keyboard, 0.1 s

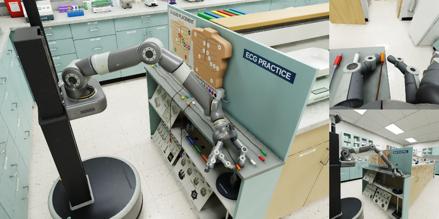R 292 793 742, 27 50 -83, -96 3 -29, 17, tips 0 -22 176, 30 125 157, 0 19 178, -30 124 157. Base. Camera 1580, -1 56 83, 100 2 0

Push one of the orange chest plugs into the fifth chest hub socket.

> a1 f1 s1 i1 l4 x1
